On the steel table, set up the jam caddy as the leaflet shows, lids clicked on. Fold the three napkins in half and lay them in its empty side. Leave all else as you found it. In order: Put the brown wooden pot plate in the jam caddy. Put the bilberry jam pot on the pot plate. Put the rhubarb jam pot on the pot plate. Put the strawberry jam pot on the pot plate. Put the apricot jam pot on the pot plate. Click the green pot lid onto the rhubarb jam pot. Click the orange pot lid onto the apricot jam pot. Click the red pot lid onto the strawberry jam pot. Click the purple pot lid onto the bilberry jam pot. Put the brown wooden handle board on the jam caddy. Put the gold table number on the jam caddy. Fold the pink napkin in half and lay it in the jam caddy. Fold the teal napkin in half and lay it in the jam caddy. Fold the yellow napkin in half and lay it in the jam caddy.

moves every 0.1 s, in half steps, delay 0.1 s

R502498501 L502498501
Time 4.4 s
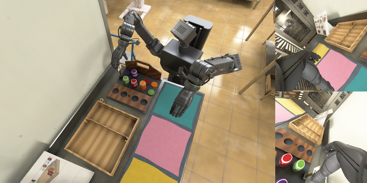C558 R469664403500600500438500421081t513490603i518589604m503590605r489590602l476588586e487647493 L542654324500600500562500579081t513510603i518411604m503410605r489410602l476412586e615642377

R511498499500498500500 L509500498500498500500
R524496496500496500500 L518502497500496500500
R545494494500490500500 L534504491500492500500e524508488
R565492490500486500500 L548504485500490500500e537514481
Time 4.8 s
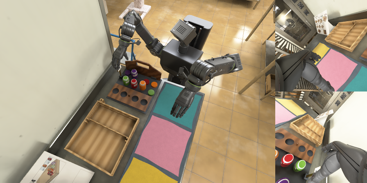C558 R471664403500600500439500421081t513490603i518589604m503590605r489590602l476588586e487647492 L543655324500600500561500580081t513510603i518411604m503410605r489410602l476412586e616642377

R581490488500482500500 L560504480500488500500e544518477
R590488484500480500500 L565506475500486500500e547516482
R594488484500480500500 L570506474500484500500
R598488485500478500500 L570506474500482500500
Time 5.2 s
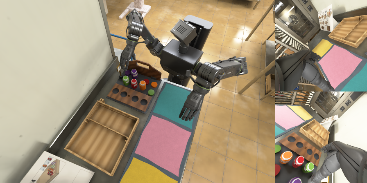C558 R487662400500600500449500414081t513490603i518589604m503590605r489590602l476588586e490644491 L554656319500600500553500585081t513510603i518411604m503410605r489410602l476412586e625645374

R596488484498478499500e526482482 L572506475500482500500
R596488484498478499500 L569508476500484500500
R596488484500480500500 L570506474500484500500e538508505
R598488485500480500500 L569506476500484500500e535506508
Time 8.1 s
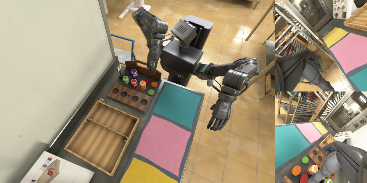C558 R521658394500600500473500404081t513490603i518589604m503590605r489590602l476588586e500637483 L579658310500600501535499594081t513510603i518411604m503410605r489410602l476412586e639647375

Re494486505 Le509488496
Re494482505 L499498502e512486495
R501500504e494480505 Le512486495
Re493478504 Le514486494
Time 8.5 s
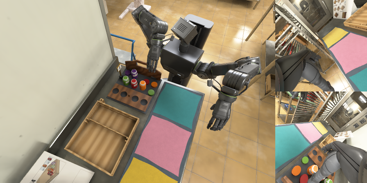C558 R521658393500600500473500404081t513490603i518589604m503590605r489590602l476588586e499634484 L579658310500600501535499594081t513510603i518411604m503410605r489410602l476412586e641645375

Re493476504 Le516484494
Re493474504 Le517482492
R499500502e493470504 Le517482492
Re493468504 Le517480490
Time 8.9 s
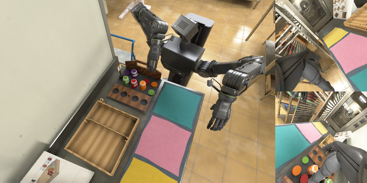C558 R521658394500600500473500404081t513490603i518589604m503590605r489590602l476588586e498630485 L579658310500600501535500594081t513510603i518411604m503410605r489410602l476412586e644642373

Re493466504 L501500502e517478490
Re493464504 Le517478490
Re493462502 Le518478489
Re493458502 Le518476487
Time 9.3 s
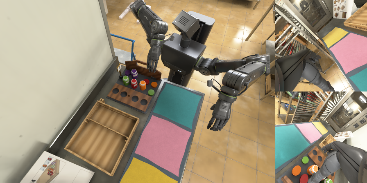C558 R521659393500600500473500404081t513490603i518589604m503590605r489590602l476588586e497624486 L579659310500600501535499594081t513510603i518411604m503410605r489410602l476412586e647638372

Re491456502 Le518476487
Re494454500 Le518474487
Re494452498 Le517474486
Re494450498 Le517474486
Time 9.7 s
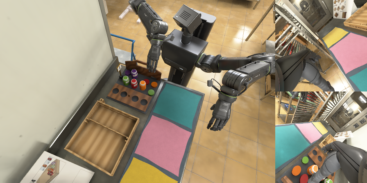C558 R521659394500600500473500404081t513490603i518589604m503590605r489590602l476588586e496616486 L579659310500600500535500594081t513510603i518411604m503410605r489410602l476412586e650634370

Re495450496 Le515474484
Re497448495 Le515476484
Re498448493 Le515476484
Re498448491 L499500504e513476485
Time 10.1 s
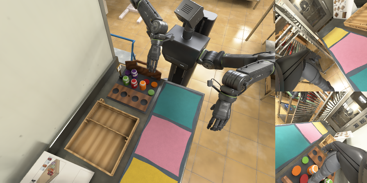C558 R521659393500600500473500404081t513490603i518589604m503590605r489590602l476588586e496607485 L579659310500600500535500594081t513510603i518411604m503410605r489410602l476412586e653630367

Re500448492 Le513476485
Re501448490 Le511478484
Re503446488 Le511478484
Re504446487 Le510476486
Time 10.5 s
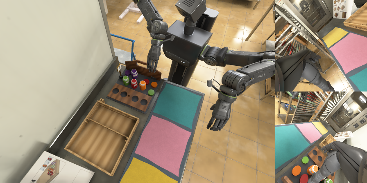C558 R521659393500600500473500404081t513490603i518589604m503590605r489590602l476588586e496598484 L579659310500600500535500594081t513510603i518411604m503410605r489410602l476412586e655626364

Re504444485 Le510476488
Re507444483 Le508476488
Re509444482 Le508476488
Re510444480 Le508476488
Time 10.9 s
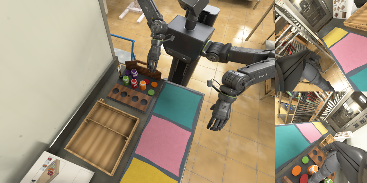C558 R521659393500600500473500404081t513490603i518589604m503590605r489590602l476588586e497589481 L579659310500600501535499594081t513510603i518411604m503410605r489410602l476412586e657622362

Re513442477 Le507474490
Re515440475 Le505474489
Re518440472 Le505474489
Re519440470 Le505474489
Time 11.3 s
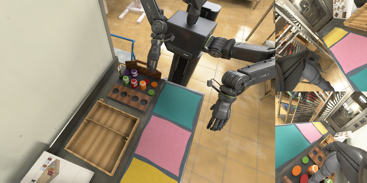C558 R521659393500600500473500404081t513490603i518589604m503590605r489590602l476588586e500579477 L579659310500600501535499594081t513510603i518411604m503410605r489410602l476412586e658618360

Re522440467 Le505472491
Re523442465 Le503472490
Re519446462 Le502472492
R501500504e514450460 Le502472492
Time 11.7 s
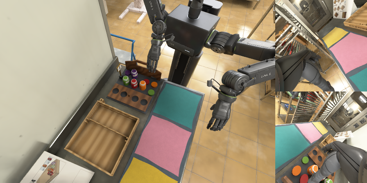C558 R521659393500600500473500404081t513490603i518589604m503590605r489590602l476588586e503569471 L579659310500600501535499594081t513510603i518411604m503410605r489410602l476412586e659613359

Re504456457 L499496502e500470492
Re494462457 Le500470492
Re481468457 Le500470492
R499498504e471474456 Le500470494
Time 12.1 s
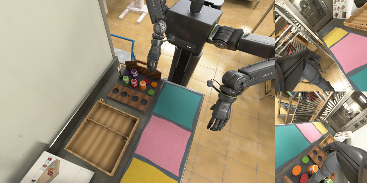C558 R521659393500600500473500404081t513490603i518589604m503590605r489590602l476588586e503562464 L579659310500600501535499594081t513510603i518411604m503410605r489410602l476412586e659608358

Re465478455 Le498466493
Re463482454 Le498464493
Re463486454 Le496462493
R501498502e467488457 L501498504e496464493
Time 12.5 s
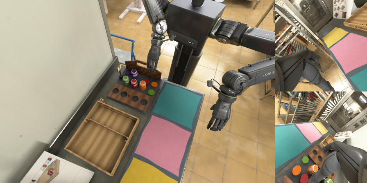C558 R521659394500600500473500404081t513490603i518589604m503590605r489590602l476588586e499559458 L579659310500600501535499594081t513510603i518411604m503410605r489410602l476412586e658604357

Re471490463 Le496468493
Re476492468 L501496504e495472494
Re481494474 Le495476494
Re484494477 Le495478494
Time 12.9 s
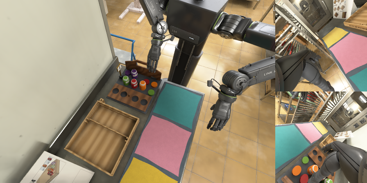C558 R521659393500600500473500404081t513490603i518589604m503590605r489590602l476588586e493557451 L579659310500600501535499594081t513510603i518411604m503410605r489410602l476412586e658597355

Re485496479 Le495480494
Re487496482 Le495480494
Re488496484 Le495482494
R499498504e491496487 Le495484496
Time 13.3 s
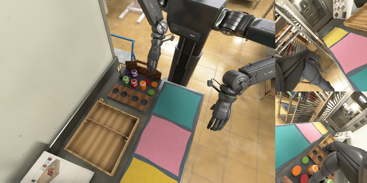C558 R521659393500600500473500404081t513490603i518589604m503590605r489590602l476588586e490557447 L579659310500600501535499594081t513510603i518411604m503410605r489410602l476412586e657594355

Re493496490 Le495488496
hold
Re495498494 Le497492497
hold
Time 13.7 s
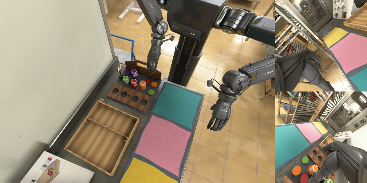C558 R521659393500600500473500404081t513490603i518589604m503590605r489590602l476588586e490556446 L579659310500600501535499594081t513510603i518411604m503410605r489410602l476412586e657593354

hold
hold
hold
B500500496
B500500487
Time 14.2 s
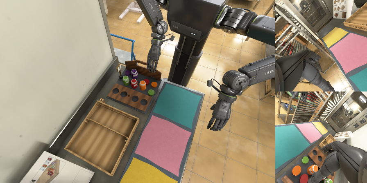C558 R520658394500600500472500404081t513490603i518589604m503590605r489590602l476588586e489556446 L579659310500600501536499593081t513510603i518411604m503410605r489410602l476412586e656593354

B500500476
R499498504 B500500466
B500500456
B500500448
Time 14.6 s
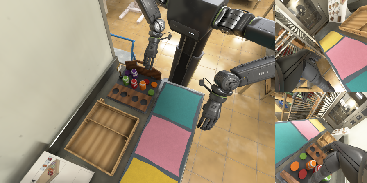C558 R514658400500600500463500407081t513490603i518589604m503590605r489590602l476588586e488556456 L563659311500600501545499589081t513510603i518411604m503410605r489410602l476412586e645592347

B500500440
B500500434
B500500428
B500500425
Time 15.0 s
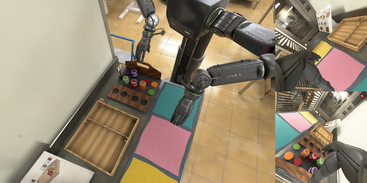C558 R503658416500600500445500416081t513490603i518589604m503590605r489590602l476588586e488556475 L533659319500600501562499579081t513510603i518411604m503410605r489410602l476412586e621592338

B500500423
B500500422
B500500422
L501498502499500502500 B500500425
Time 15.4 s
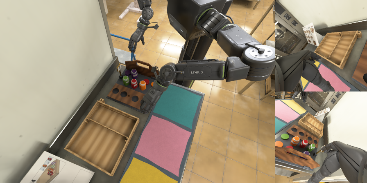C558 R494658437500600500427500432081t513490603i518589604m503590605r489590602l476588586e494556498 L500658335501600501579499562081t513510603i518411604m503410605r489410602l476412586e590592333

B500500429
B500500435
L503496503 B500500441
R501498502500498500500 B500500449
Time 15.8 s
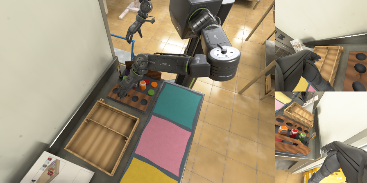C558 R490658456500600500415500448081t513490603i518589604m503590605r489590602l476588586e503556515 L476658355500600500589500545081t513510603i518411604m503410605r489410602l476412586e564593334

B500500458
B500500467
R504500501 B500500477
B500500488
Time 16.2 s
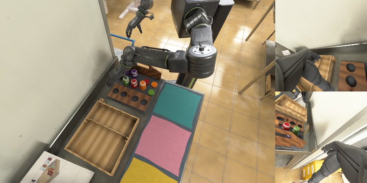C558 R490658466500600500410500457081t513490603i518589604m503590605r489590602l476588586e509556524 L465658367500600500594500535081t513510603i518411604m503410605r489410602l476412586e550593337

hold
hold
hold
hold
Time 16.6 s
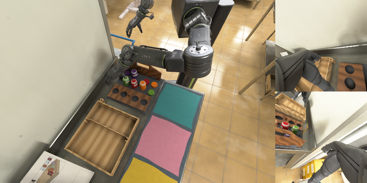C558 R490658466500600500410500457081t513490603i518589604m503590605r489590602l476588586e509556524 L465658368500600501594500535081t513510603i518411604m503410605r489410602l476412586e550593338

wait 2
Lr500501500
Li501500500m501500500r500517501l501507503
Li502500500r501544490l503531505
Lm502500500r502553464l506551489
Lr502538456l505546465
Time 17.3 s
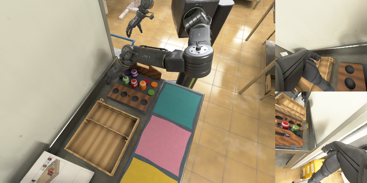C558 R490658466500600500410500457081t513490603i518589604m503590605r489590602l476588586e509556524 L465658368500600501594500535081t513510603i519411604m504410605r490429602l477422590e550593338

Ll504524460
Ll501504475
Ll500499491
Lt500499500i500501500m500501500r500499496
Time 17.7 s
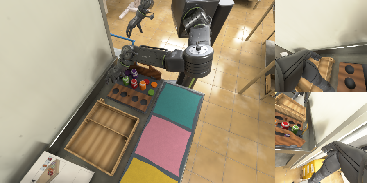C558 R490658466500600500410500457081t513490603i518589604m503590605r489590602l476588586e509556524 L465658368500600500594500535081t513511603i520411604m505410605r492467559l482467552e549593338

L506504502
L510510503t500498501i500503501m500503500l500500499e503512497
L515520504t500498501m500503500e506524493
L520526504t500495501i500504501e511534491
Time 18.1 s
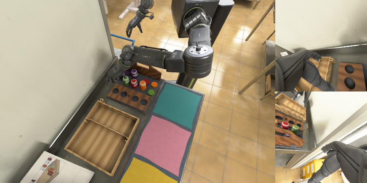C558 R490658466500600500410500457081t513490603i518589604m503590605r489590602l476588586e509556524 L465660368500600501594500535081t513509604i520413605m505412605r492466556l482467550e550595337

L524532503t500493502m500502500e513536491
L526534503t500480503i500509502m500508501r500500498l500500499e515534492
L526536503t500498500i500504500m500505500r500500501l500501500e515534492
L527538506t500501499m500505500r500500501l500500501e514530494
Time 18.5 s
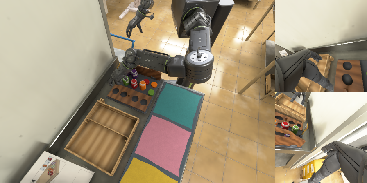C558 R490658466500600500410500457081t513490603i518589604m503590605r489590602l476588586e509556524 L469665368500600500594500534065t513497607i520420606m505418606r492466555l482467550e553601335

L528538504t500506498i500500499m500503500r500500501l500500501e514530494
L526538503500502500500t500501499i500502499m500505500e514526496
L526536503t500498500i500503500e511522497
L526536503t500497500i500504500m500505500e510520495
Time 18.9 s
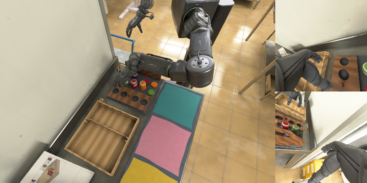C558 R490658466500600500410500457081t513490603i518589604m503590605r489590602l476588586e509556524 L473672368500600500594500534065t513500605i519422605m505423606r492466556l482467550e556606335

L526536503t500497500i500505500m500504500e507518498
L526538505t500495500m500505500e505516497
Re498502499 L522538504i500504500m500505500e504518499
L518538503t500495500i500505500m500505500e501518502
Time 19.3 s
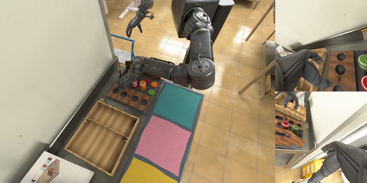C558 R490658466500600500410500457081t513490603i518589604m503590605r489590602l476588586e509556524 L477679369500600500594500534056t513496605i519427605m505428606r492466556l482467550e557609334

L512538501t500492500m500505500
L506538502t500495500i500505500m500505500
L503534503i500505500
L503530503t500497500m500503500
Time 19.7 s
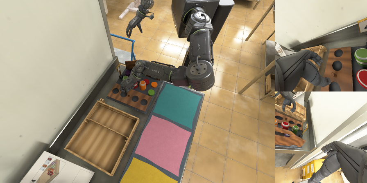C558 R490658466500600500410500457081t513490603i518589604m503590605r489590602l476588586e509556524 L479685369500600501594500534043t513490605i519433605m505434606r492466556l482467550e556611334

L503522503
L501514502t500496500
Lt500490498i500506499m500505498r500500499l500500499
Lt501479495i499512498m500510497r500500497l500500498
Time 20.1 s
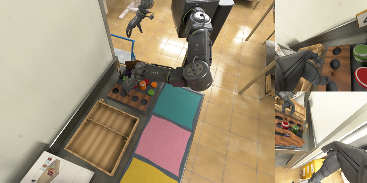C558 R490658466500600500410500457081t513490603i518589604m503590605r489590602l476588586e509556524 L479689369500600500594500534037t513486605i519436605m505437606r492466556l482467550e555611335

L503500503t499500500i501500500m500499500r499500500l501500500
Lt500506501i501495501r500500501l500500501
Li501493501l500500501
L502498501
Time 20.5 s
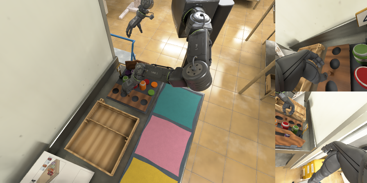C558 R490658466500600500410500457081t513490603i518589604m503590605r489590602l476588586e509556524 L479690369500600501594500534031t513482604i520438605m505438605r491466555l482467550e555611335

L502502501t500502500
L502508501
L501518502
L500528500
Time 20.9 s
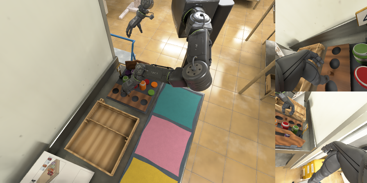C558 R490658466500600500410500457081t513490603i518589604m503590605r489590602l476588586e509556524 L479691369500600501594500534035t513485604i520437605m505437605r492466556l482467550e554611335

L500536500
L500542500
L502542501
L501538502
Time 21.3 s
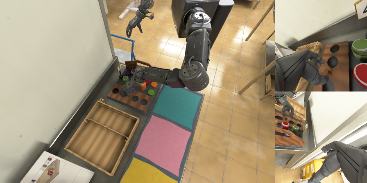C558 R490658466500600500410500457081t513490603i518589604m503590605r489590602l476588586e509556524 L479696368500600501594500534035t513485604i520437605m505437605r492466556l482467550e551613336

L502530501
L502522501e493516504
L502512501e497516503
hold
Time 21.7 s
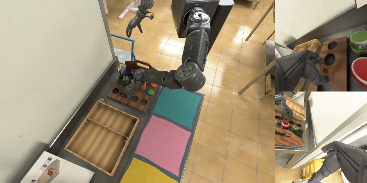C558 R490658466500600500410500457081t513490603i518589604m503590605r489590602l476588586e509556524 L478703368500600500594500534035t513485604i520437605m505437605r492466556l482467550e549615337

L501502502
hold
L501498502
hold
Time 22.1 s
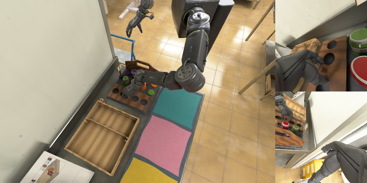C558 R490658466500600500410500457081t513490603i518589604m503590605r489590602l476588586e509556524 L478703368500600500594500534035t513485604i520437605m505437605r492466556l482467550e549616337

Lt500497500i500503500m500503500
Lt500495500i500505500m500505500
Li500505500
Lt500496500i500505500m500505500
Lt500496500i500505500m500505500
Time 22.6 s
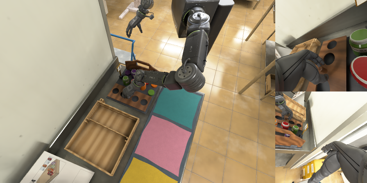C558 R490658466500600500410500457081t513490603i518589604m503590605r489590602l476588586e509556524 L478703368500600501594500534025t513480604i520442605m505442605r492466556l482467550e549616336

Li500505500m500505500
Lt500496500i500505500m500505500
Lt500496500i500505500m500505500
Lt500496500i500505500m500505500
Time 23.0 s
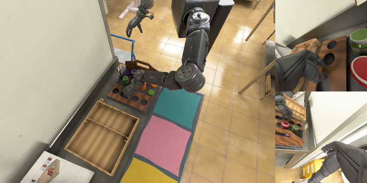C558 R490658466500600500410500457081t513490603i518589604m503590605r489590602l476588586e509556524 L478703368500600501594500534015t513476604i520448605m505448605r492466556l482467550e549616336

Lt500496500i500505500m500505500
Lt500496500i500506500m500505500
Lt500499500i500506500m500505500
Lt500493498i499504498m500503498
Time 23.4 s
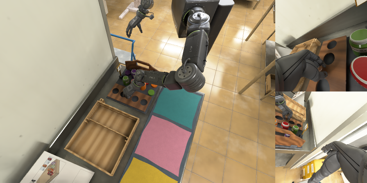C558 R490658466500600500410500457081t513490603i518589604m503590605r489590602l476588586e509556524 L478703368500600500594500534008t513474605i521453606m505453606r492466556l482467550e549616336

Lt502479492i497509496m499508495r500500498l500500498
Lt504467483i496513492m499513491l501500498
Lt505466481i496516492m499516491r500500497
Lt504470484m500515491l501499498
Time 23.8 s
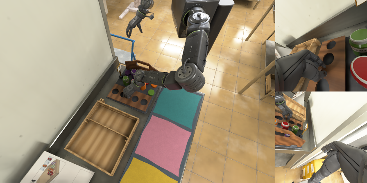C558 R490658466500600500410500457081t513490603i518589604m503590605r489590602l476588586e509556524 L478703368500600500594500534004t513470604i519454605m503453605r492466554l482467548e549616336

Lt503477490i498512495m501513493r500500498
Lt502479491i496507497m500515492r500500498l500500498
L501500502t502478490i496505498m499518490r500500498l500500498
Lt503479491i498504498r500500498
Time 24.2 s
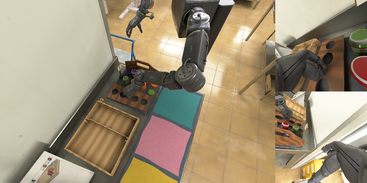C558 R490658466500600500410500457081t513490603i518589604m503590605r489590602l476588586e509556524 L478703368500600500594500534002t512469603i520459603m508449606r492466551l482467546e549616336

Li499503499r500500498l500500498
Lr500500498
L503492503
L501480502
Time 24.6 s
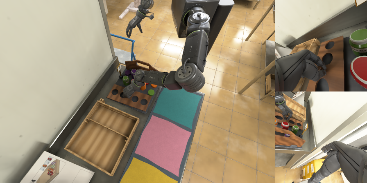C558 R490658466500600500410500457081t513490603i518589604m503590605r489590602l476588586e509556524 L478703368500600500594500534002t512469603i520459604m507449606r492466549l482467544e549616336

L501464502t505479491i498503499m497520489r500499499l500499499
L502450501
L501436498
L499428496t503476488i499505497m498521487r499499499l500499499
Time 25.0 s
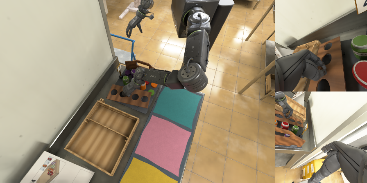C558 R490658466500600500410500457081t513490603i518589604m503590605r489590602l476588586e509556524 L478696368500600500594500534002t514468603i519458604m506450606r492466548l482466543e553614335

L492434485t503473486i498508496m498522486
L480448467t503471483i498509495m498524485
L470466452t503471484i498508496r500499499
L465482442498502499500t503471484i498510496m499525485
